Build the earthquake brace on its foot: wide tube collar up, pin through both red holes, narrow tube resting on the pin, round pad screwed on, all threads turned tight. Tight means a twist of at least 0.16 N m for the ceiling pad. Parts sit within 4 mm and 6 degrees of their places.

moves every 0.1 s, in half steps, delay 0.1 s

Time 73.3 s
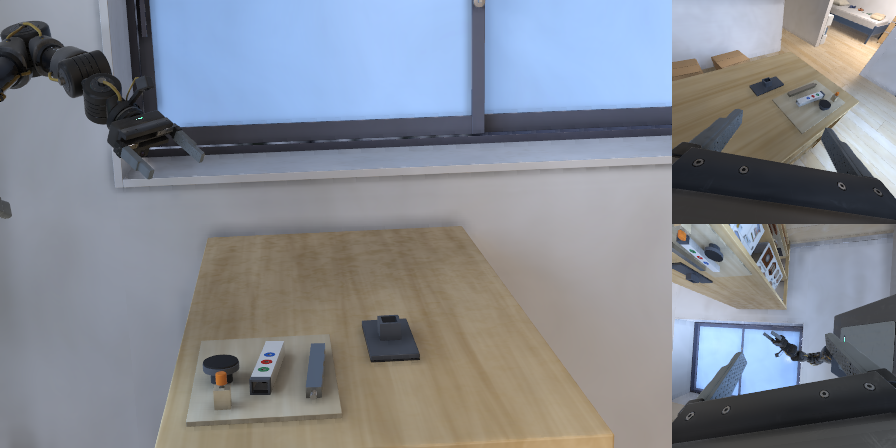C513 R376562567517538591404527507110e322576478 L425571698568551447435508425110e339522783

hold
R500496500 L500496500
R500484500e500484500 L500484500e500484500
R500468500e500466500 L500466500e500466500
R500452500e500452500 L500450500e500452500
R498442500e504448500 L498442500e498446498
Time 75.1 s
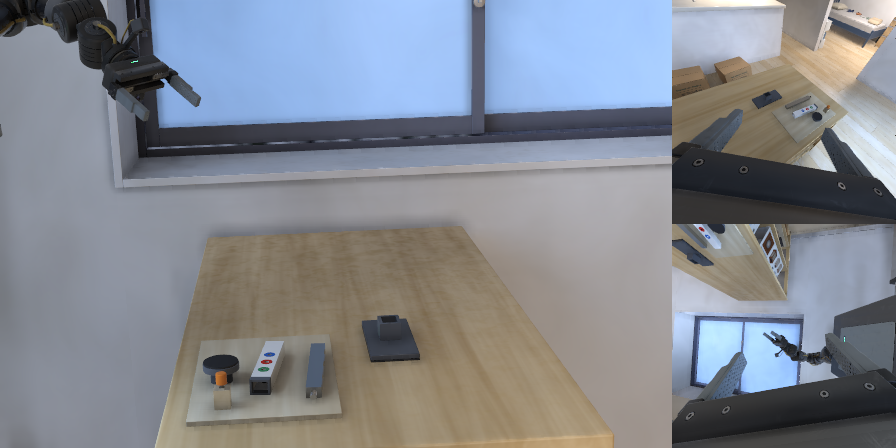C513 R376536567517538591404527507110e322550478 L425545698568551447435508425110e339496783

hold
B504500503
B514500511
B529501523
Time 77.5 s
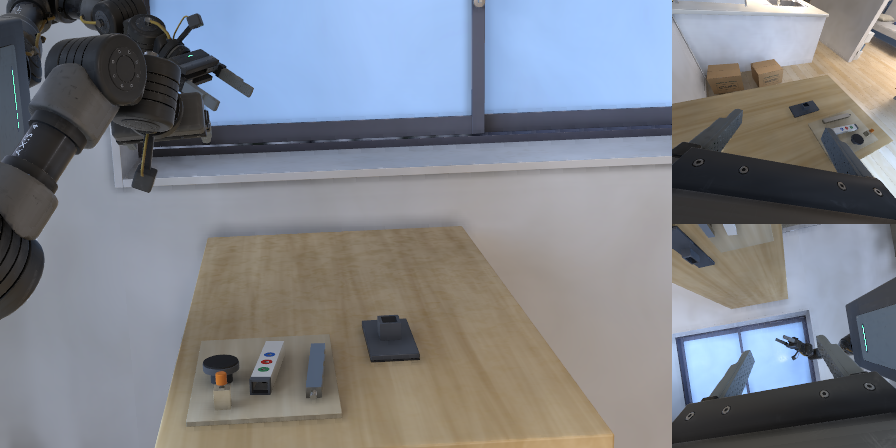C513 R443541589495539592400499496073e409552490 L450545723579551465455508411110e346496785

R536524518498520536500
R534526516496520539500e516500512
R534526516496520539500e515494508
R534526516496520537500e515498510
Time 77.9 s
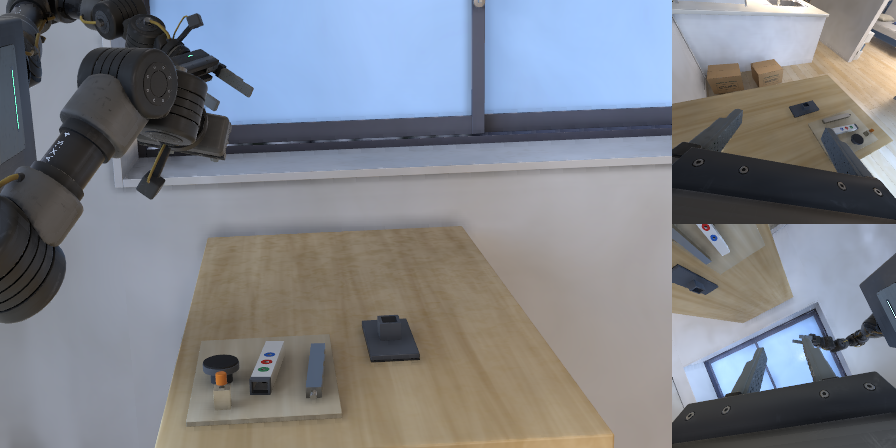C513 R450546592497540592404473509050e413553493 L450544723579551465455508411110e346496785

R532526516498520536500
R532526516496520537500
R532528514496520537500
R530528515496520537500
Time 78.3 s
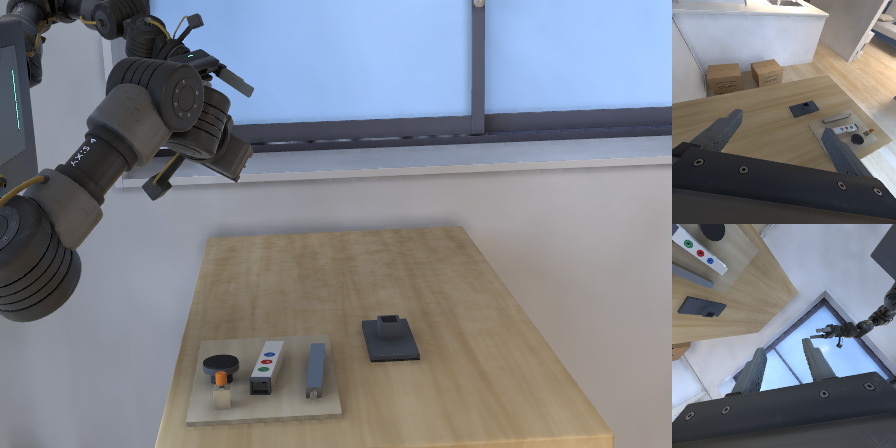C513 R457553596499542591418447524050e417555497 L450544723579551465455508411110e346496785

R528528515496522537500
R526528515496522535500e511496509
R526528513496520535500e509492505
R526530513496522537500
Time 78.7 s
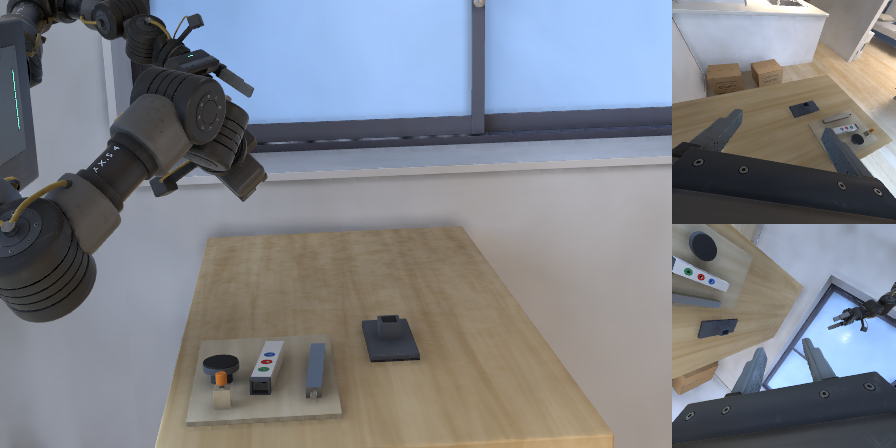C513 R462557598501544590435432534050e419555500 L450545723579551465455508411110e346496785

R524530513496522537500
R522532514496522537500
R519530512496522535500
R517532510496522535500
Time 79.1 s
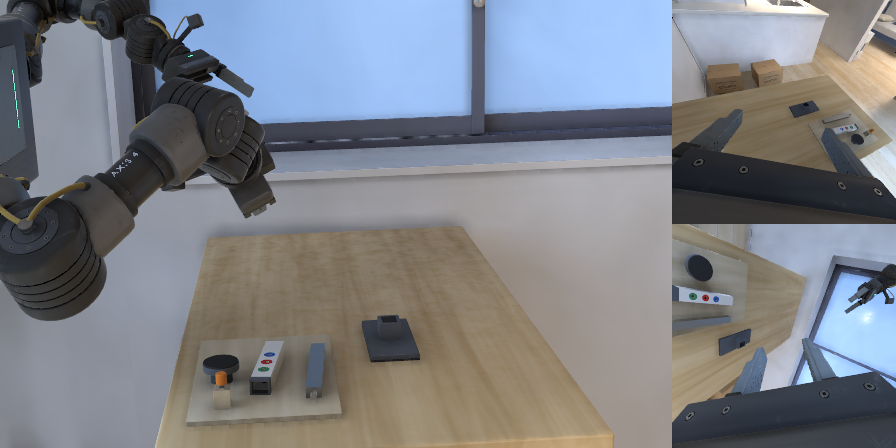C513 R467564601504547588464419545050e422557503 L450545723579551465455508411110e346496785

R517532510494522535500
R517534508494522535500
R515534510494522535500e509492505
R511536509494522535500
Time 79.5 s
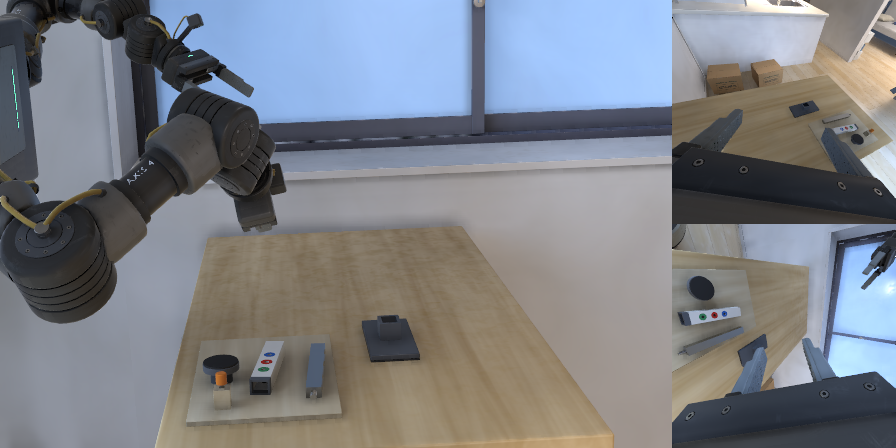C513 R470571603504552586492415552050e424558506 L450545723579551465455508411110e346496785

R511534507494524535500
R509536507494524535500
R509538505494524533500
R506538503494524533500
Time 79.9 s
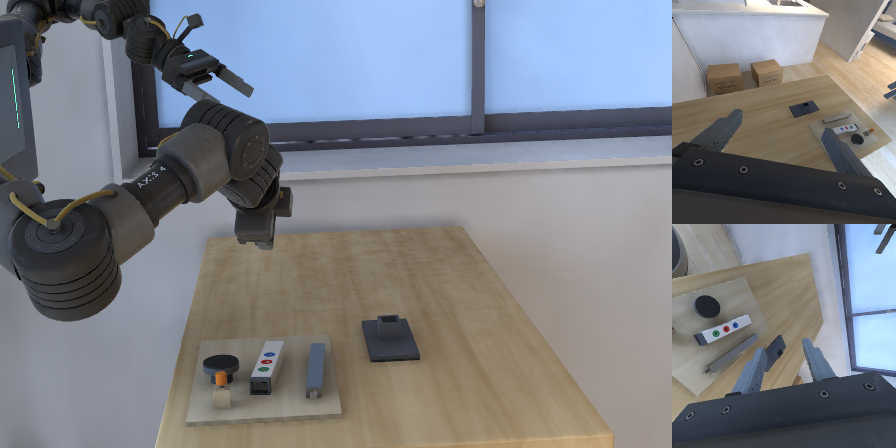C513 R472579604505556583520418554050e425559508 L450545723579551465455508411110e346496785

R504536504494526533500
R504536502494526533500e504496502
R502536502494526533500e504492500
R502538500492526531500
